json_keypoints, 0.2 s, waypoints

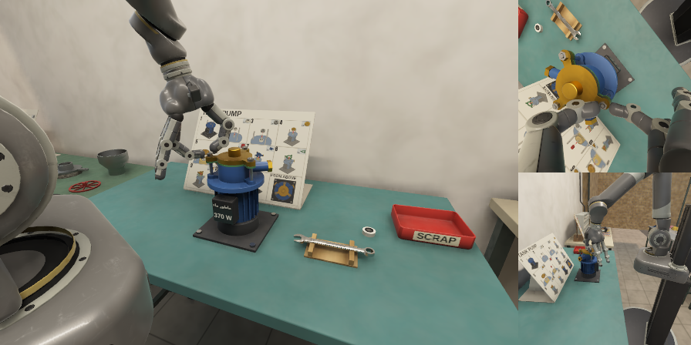R 422 199 202, 19 -18 -97, -90 35 -24, 13, tips 0 -19 158, 30 115 165, 0 17 160, -30 114 165. Camera 104 -285 371, 66 66 -36, 70 -71 -2
{"arm": {"points": [399.5, 220.0, 317.9, 437.3, 192.8, 206.0, 407.4, 204.4, 198.0], "thumb": [0.0, -19.3, 157.7], "index": [30.3, 114.8, 164.8], "middle": [0.0, 17.0, 160.2], "ring": [-30.3, 114.3, 164.8]}}

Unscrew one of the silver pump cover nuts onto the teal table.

{"arm": {"points": [400.6, 219.2, 317.9, 434.7, 187.1, 206.2, 412.1, 210.1, 197.6], "thumb": [0.0, -18.9, 157.7], "index": [30.3, 123.6, 157.6], "middle": [0.0, 17.2, 160.1], "ring": [-30.3, 123.3, 158.8]}}
